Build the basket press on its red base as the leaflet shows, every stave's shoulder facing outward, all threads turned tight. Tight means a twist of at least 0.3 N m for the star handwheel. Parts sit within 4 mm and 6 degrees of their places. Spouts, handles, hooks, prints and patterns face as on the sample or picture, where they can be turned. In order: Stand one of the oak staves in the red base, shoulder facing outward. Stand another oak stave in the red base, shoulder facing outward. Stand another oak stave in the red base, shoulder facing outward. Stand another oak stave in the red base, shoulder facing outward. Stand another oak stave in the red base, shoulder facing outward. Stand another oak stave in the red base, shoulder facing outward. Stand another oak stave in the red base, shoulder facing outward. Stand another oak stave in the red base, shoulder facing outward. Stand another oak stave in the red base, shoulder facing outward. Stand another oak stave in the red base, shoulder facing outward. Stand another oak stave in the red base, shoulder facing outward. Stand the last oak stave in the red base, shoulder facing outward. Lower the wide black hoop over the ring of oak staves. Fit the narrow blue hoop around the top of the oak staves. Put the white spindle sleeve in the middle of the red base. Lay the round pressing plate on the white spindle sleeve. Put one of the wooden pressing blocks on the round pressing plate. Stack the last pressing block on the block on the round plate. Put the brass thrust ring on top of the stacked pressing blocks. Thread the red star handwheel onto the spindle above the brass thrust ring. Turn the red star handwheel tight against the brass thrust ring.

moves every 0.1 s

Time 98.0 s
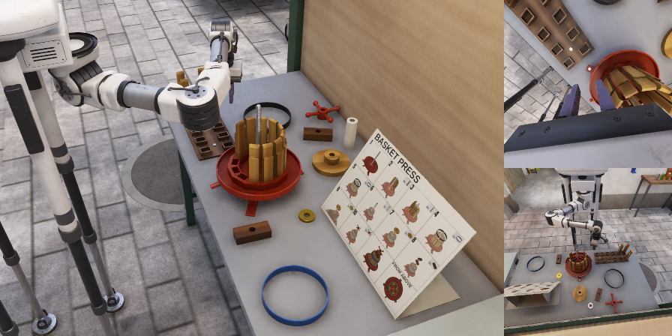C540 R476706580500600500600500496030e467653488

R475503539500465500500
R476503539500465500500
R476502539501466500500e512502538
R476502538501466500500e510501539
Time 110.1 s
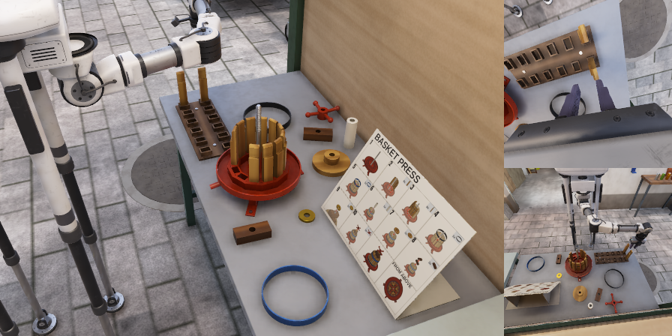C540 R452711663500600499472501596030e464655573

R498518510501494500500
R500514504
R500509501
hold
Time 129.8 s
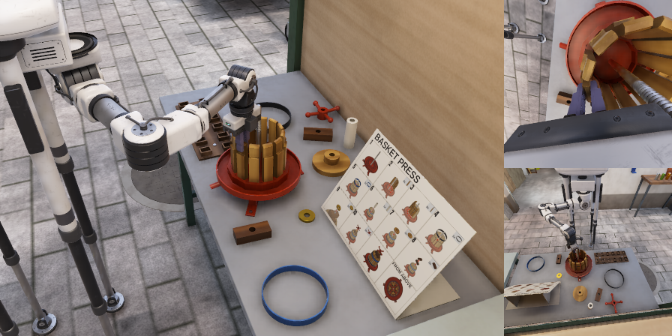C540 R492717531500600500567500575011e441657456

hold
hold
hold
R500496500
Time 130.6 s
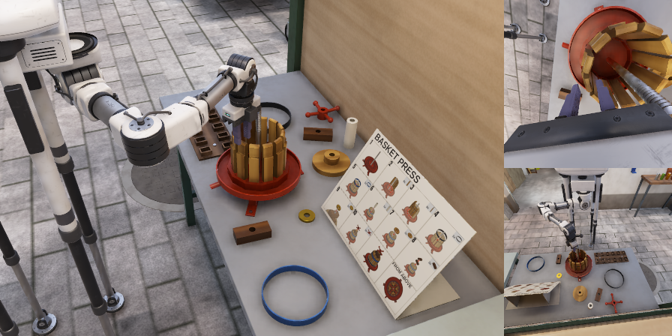C540 R492708532500600500567500575030e441653456

R498472513e508483508
R497483523500501500496e513485512
R495496533
R493507544500501500500
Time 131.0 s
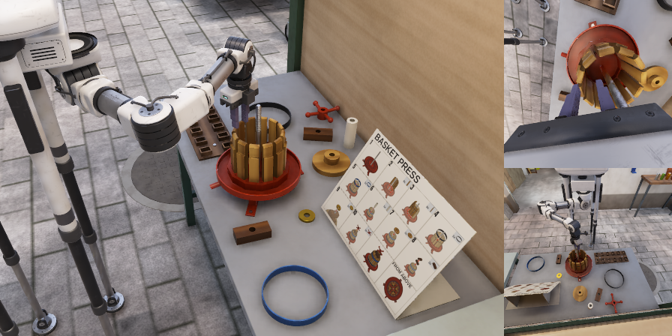C540 R490702543500600500567500574028e447648462

R492514553500502500500
R493517558500502500500e535504541
R495518559500502500500e534503546
R498519559500502500500e532506550
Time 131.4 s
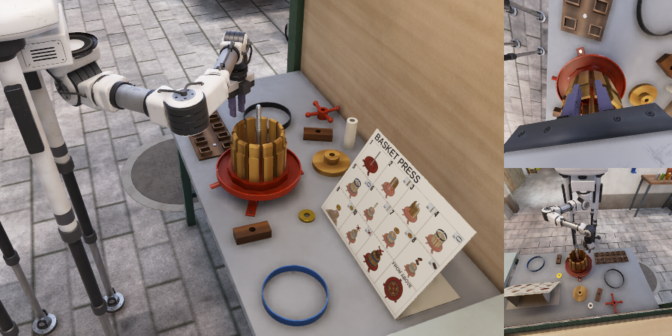C540 R487709569500600500570501572026e462650479

R501519560501502500500e529511553
R505519560501502500500e525512555
R509519559501502500500e520509554
R512519557500502499500
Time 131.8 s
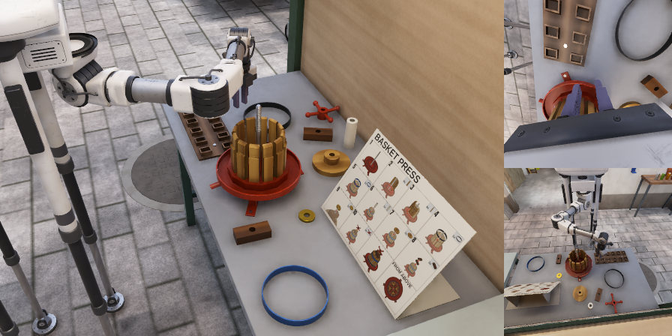C540 R490718595499600500572500570026e473654503

R515521556500502499500
R515528553
R514537546501501500500
R511543536e500521540
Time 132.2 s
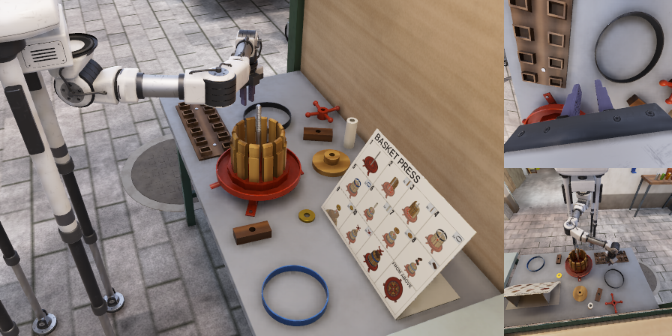C540 R496731616499600500573501568026e476662526

R508547524501501499500e498522530
R505544513e497521518
R503538506
R502528501
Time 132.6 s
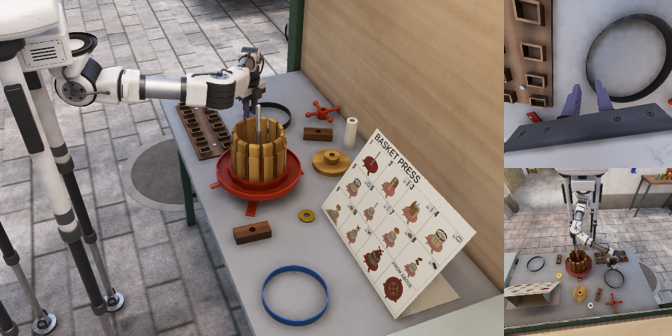C540 R498749622500600500574500568026e475671536

R500518500500500500500
R501509500
R500503500
hold
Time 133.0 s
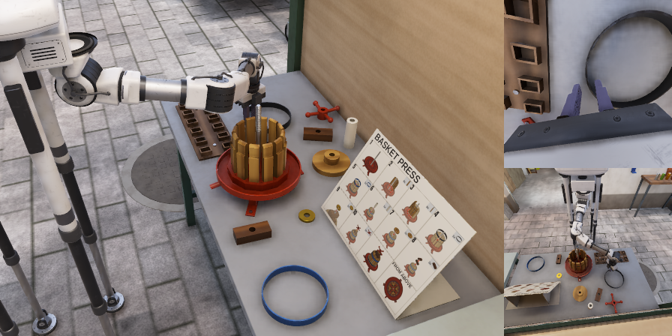C540 R498753622500600500574500568026e474674537

hold
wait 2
R500504500
R499509499
R499514499
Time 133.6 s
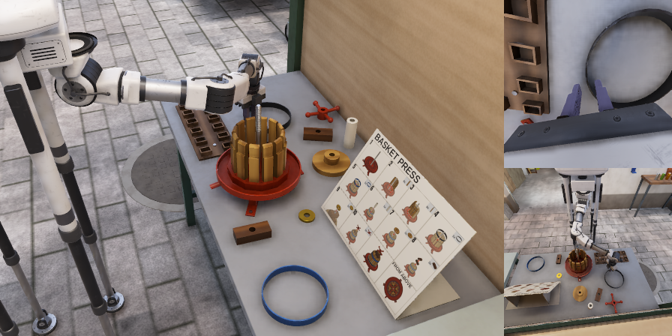C540 R498754622500600500574500568026e474675537

R500515500
R500513500
R500510500
hold
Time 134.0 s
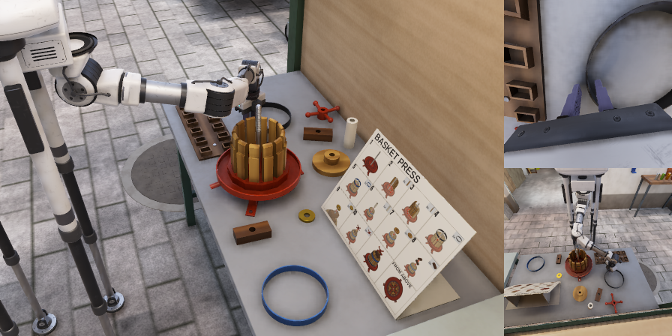C540 R498760621500600500574500568026e473678537

hold
R500500500500500500474
hold
hold
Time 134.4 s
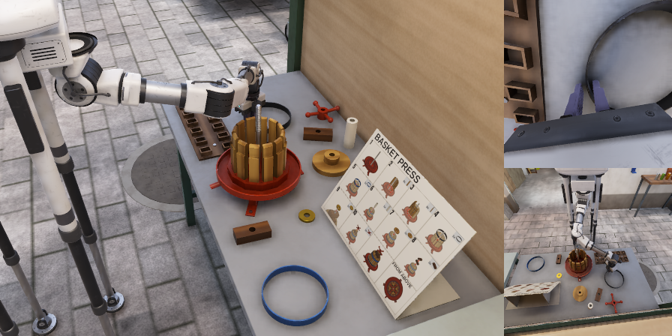C540 R498760621500600500574500568012e473678537

hold
hold
hold
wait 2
R500494500
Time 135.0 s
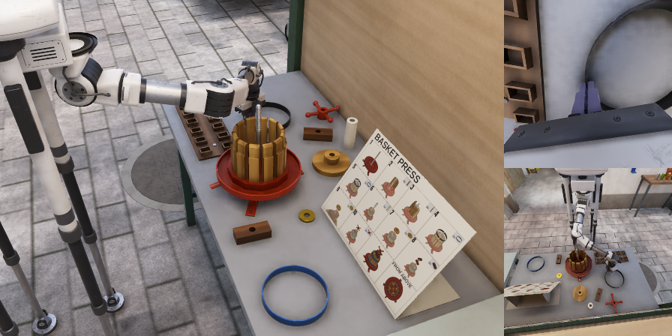C540 R498760621500600500574500567002e473678537

R500485500e503489499
R500471500
R500458500
R501446500e505472493
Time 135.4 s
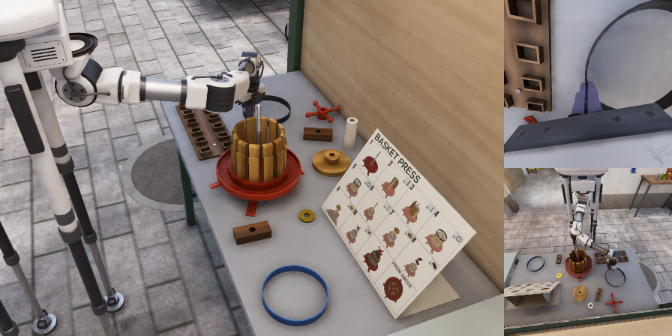C540 R497749621500600499574501568002e475672536

R501440499e504470491
R500437496501502500500e503468490
R499438491500504500500e502468486
R497441482500507499500e501468479
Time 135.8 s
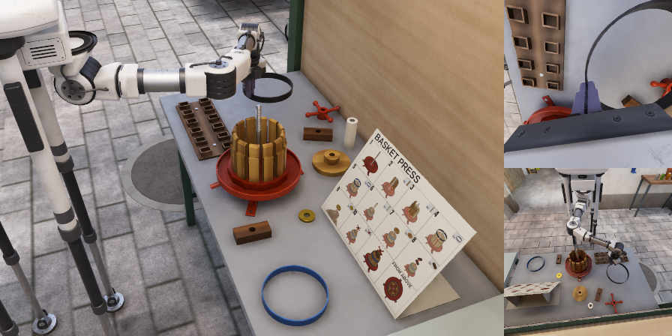C540 R497722620499600500576500565002e476658532

R494445473500510499500e499471470
R493450464500513500500e497474463
R491458458500515500500e495480458
R490465453501517500500e491480452
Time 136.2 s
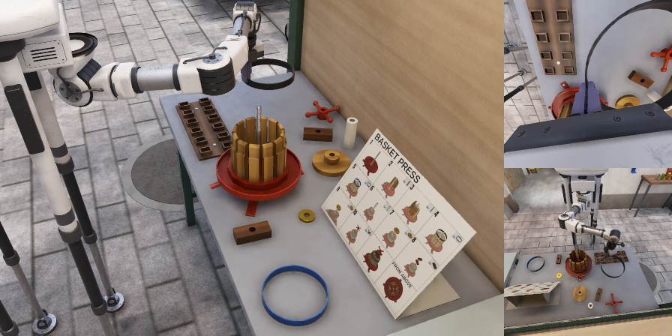C540 R494703607500600500585500553002e475648517

R489470451501519500500
R489471449500519500500
R489471449500519500500e481484452
R489472449500519500500e478483454
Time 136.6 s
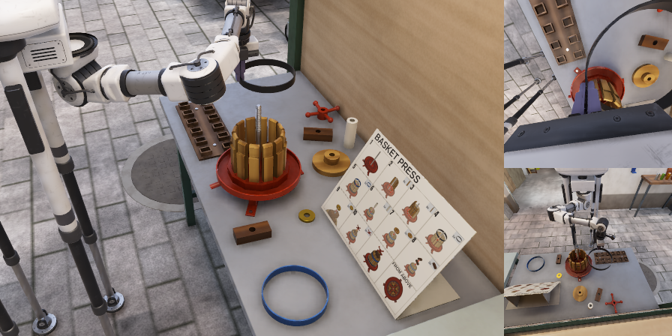C540 R489690586500600500596500528002e469640495

R489472449500519500500e475484456
R490476452500518500500e474488459
R491482455500517499500e473491462
R492494460500515499500e475497467
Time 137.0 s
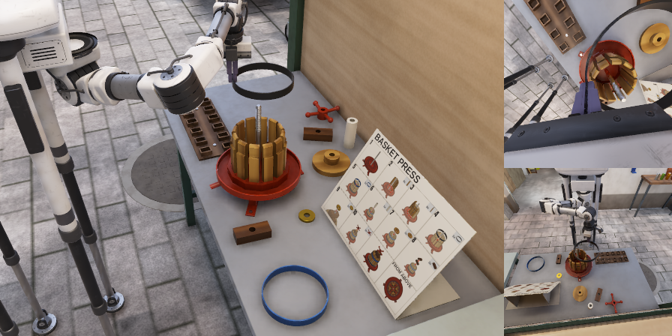C540 R484678563500600500600500497002e458635477

R492506466500513500500e478504471
R494522475500510500500e483511476
R496534482500507500500e489516483
R498539490e494518488
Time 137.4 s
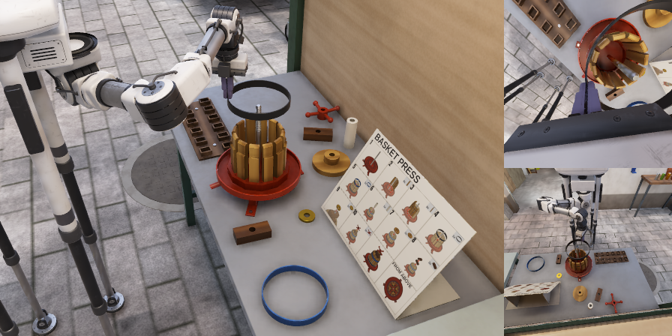C540 R481687551499600500598501482002e450639467

R499539496500501499500e498518493
R500534499
R500526500
R500517500
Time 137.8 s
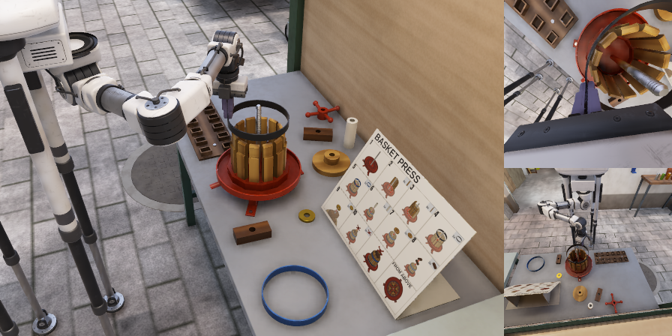C540 R481701550499600500598501481002e450647465

R500509500
R500503500
hold
R500499500
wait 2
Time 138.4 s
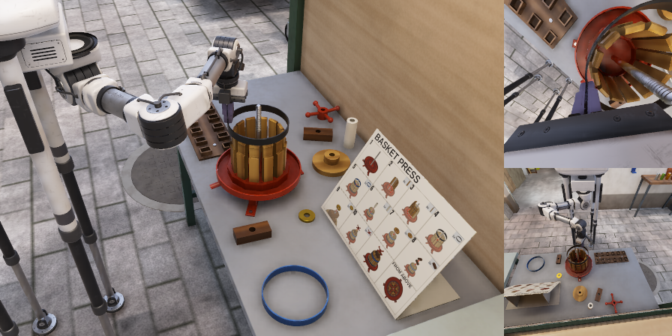C540 R481705550499600500598501481002e450648465

R500501499
R499503497
R499505498
R500507499
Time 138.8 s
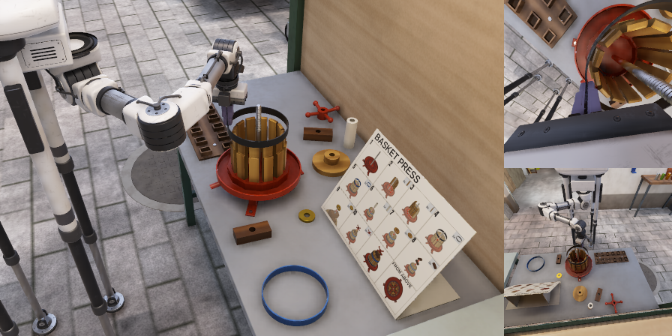C540 R481707549499600500598501481002e450649464

R500508500
R500509500
R500510500e500501500
R500512500500500498500
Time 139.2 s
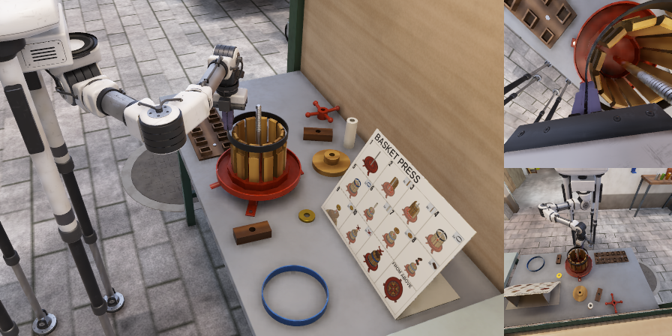C540 R481712549500600500598500481002e450651464

R500514500
R500515500
R500512500
R500508500
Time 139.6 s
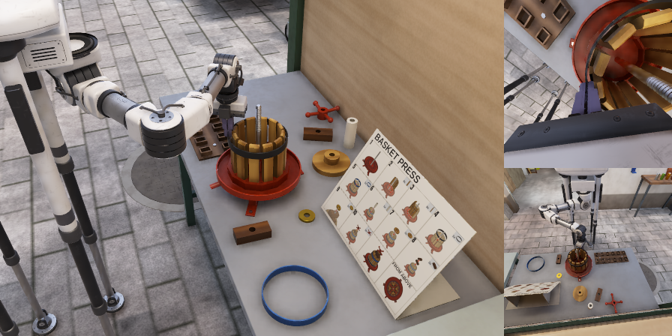C540 R481718549500600500598500481002e450654464

hold
R500501500
hold
hold
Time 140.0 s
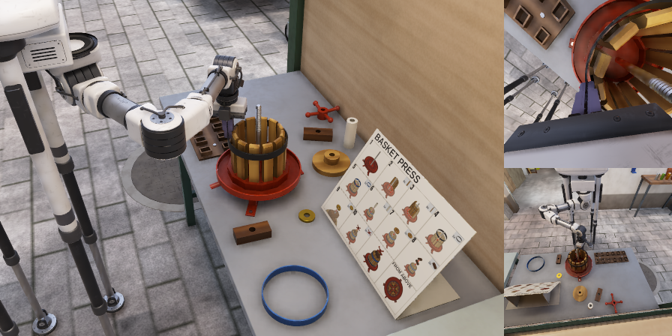C540 R481719549500600500598500481002e450655464

R500499500500500500510
R500499500500500500506
hold
R498496501
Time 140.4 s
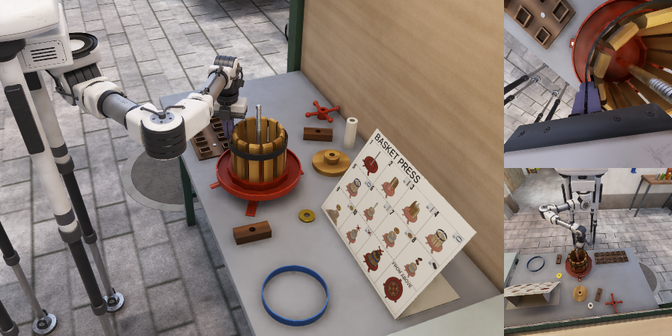C540 R481719549500600500598500481007e450655464

R497493501
R497489500
R499484499
R501474497e497483499
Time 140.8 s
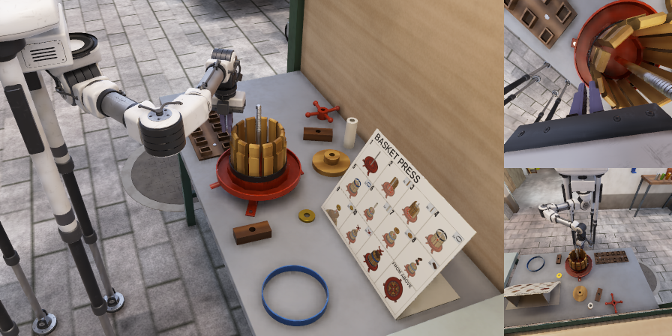C540 R480714549500600500598500481007e450653464

R502467494500501500500
R503471487500502500500
R506481477500502501519
R510496464500504501500
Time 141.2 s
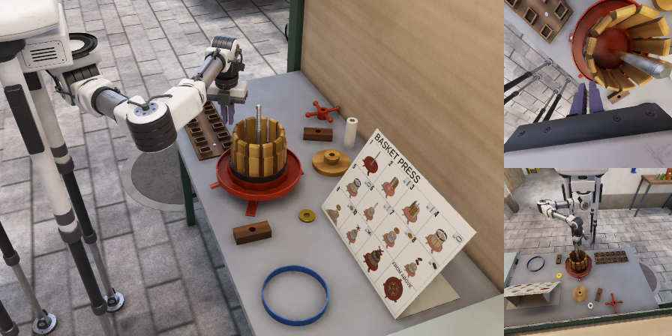C540 R481702543500600500598500479007e445647460

R512509453500505500500e470507476
R514517445500506500500e465510474
R515519441500506500500e464511476
R516520439499506500500e465511479
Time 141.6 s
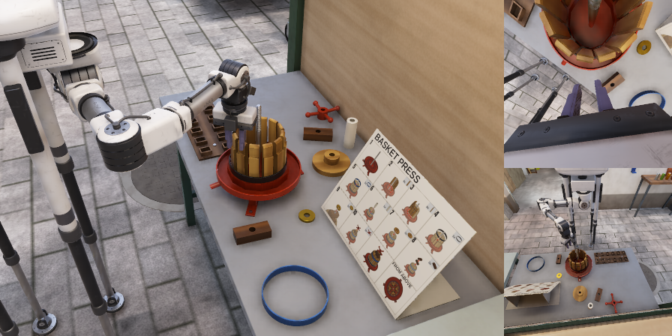C540 R488709517500600501595501470026e431651449

R516520439499506500500e470512484
R516520439500507500500e471511486
R516520439500507499500e475510489
R516521439499506499500e481510492
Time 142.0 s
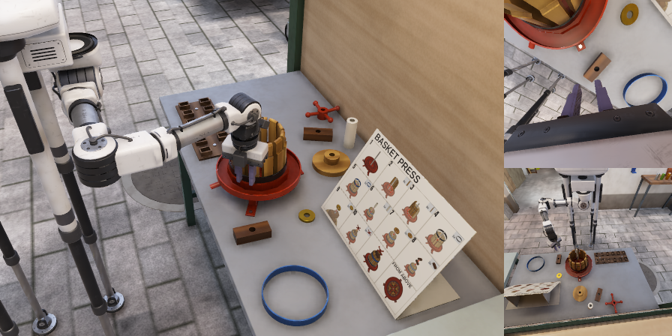C540 R495717490500600501592500460026e418656443

R516520439499506500500e486509495
R516521439500507500500
R517520439500506500500e496511499
R516523441499506500500e501510501
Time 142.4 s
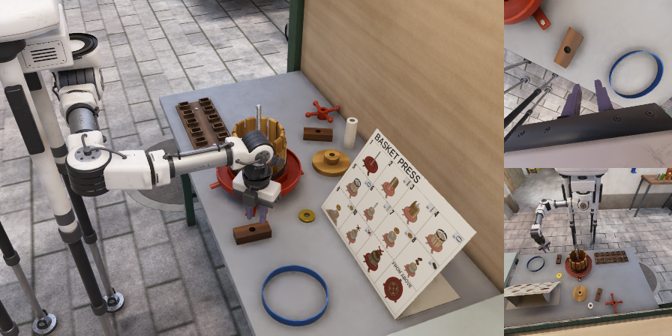C540 R502726463499600501588501452026e414661442

R515528446499506499500e504512502
R512537457499505499500e505517503
R509542469e508522505
R506540483500502500500e507522506
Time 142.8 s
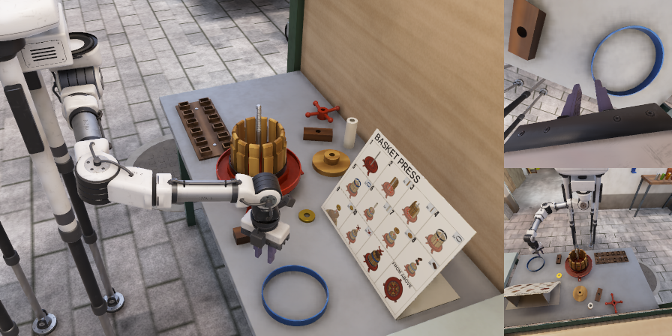C540 R506743446500600500585501447026e416668443

R503536494e506518505
R502526499
R501515500
R501506501
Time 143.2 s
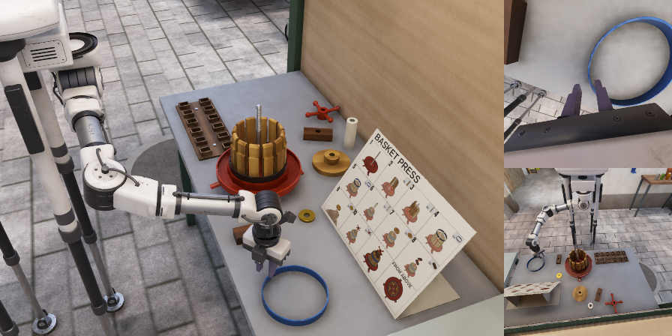C540 R506752445500600501584501446026e418675445

hold
hold
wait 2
R500501500
R501504499
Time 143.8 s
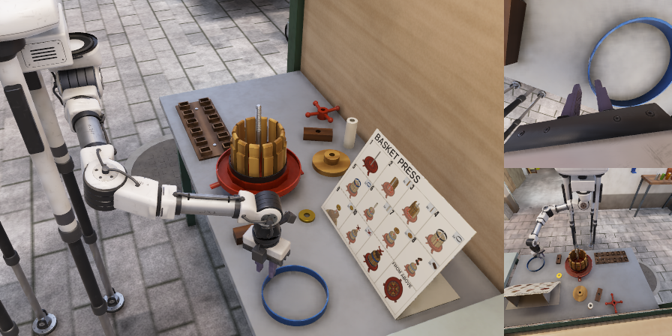C540 R506753445500600500584500446026e418675445

R502508499
R502513499
R501515499
R500513499
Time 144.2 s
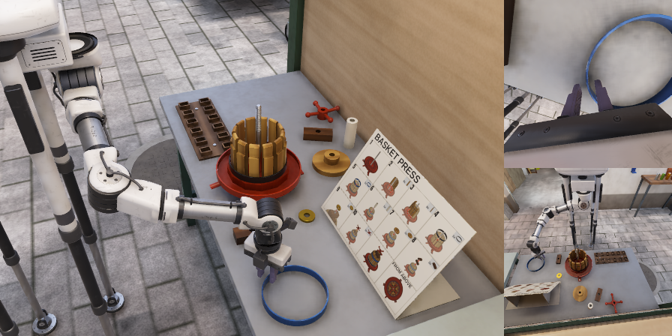C540 R507758444500600500584500446026e419678446

R500509500
R500505501
R500502500
hold
R500500500500500500474
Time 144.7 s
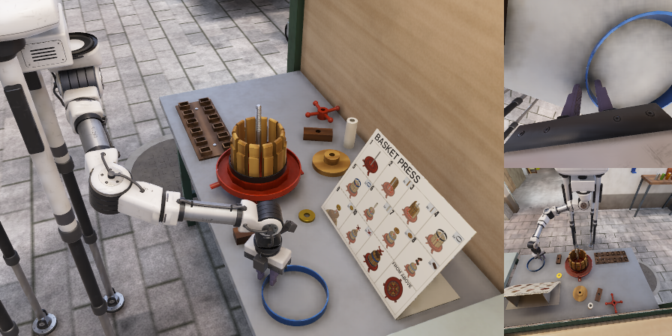C540 R507760444500600500584500446026e420679447

hold
hold
hold
hold
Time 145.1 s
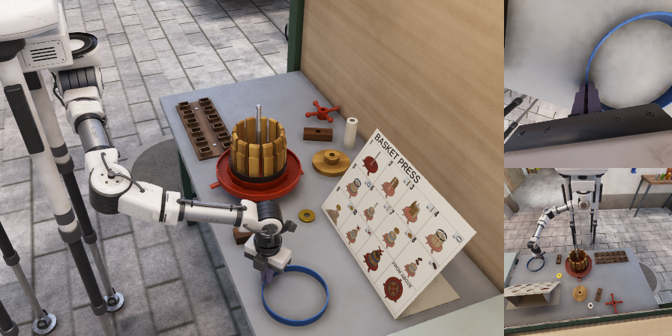C540 R507760444500600500584500446003e420679447

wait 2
R499500500500500500500
hold
R500500500
hold
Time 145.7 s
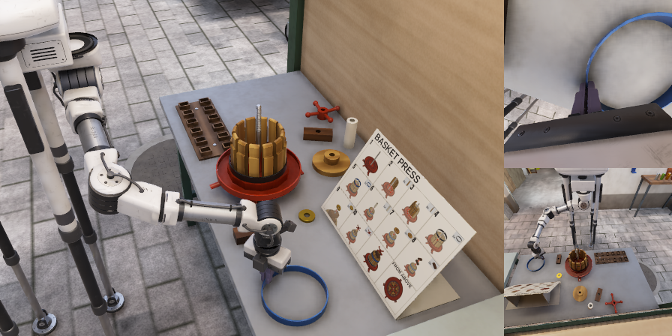C540 R507760444500600500584500446003e419679446

R500496500
R500490500
R500477500e499486496
R500462500e494476493
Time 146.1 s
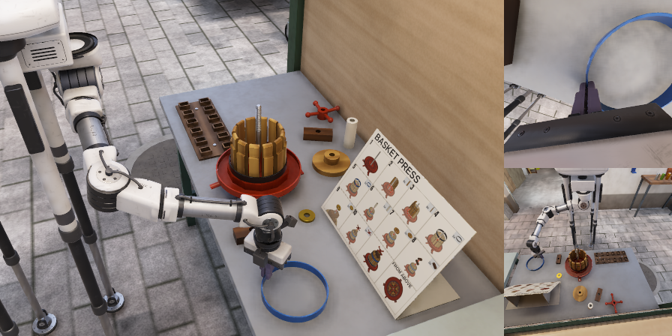C540 R507756445499600501584501446003e419677446

R500447502499499499500
R498439509500497499500
R496438518500495500500e492469494
R493441527499492500500e492467495
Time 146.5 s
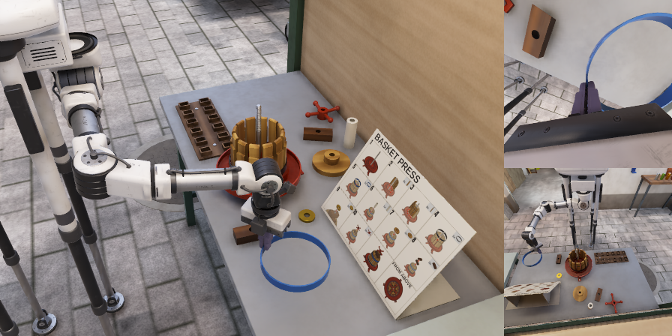C540 R506728450500600500587500451003e416664443

R491448538499489500500e494473496
R488456546500487500500
R487461551501486500500e498479500
R487466553500486499500e503481502
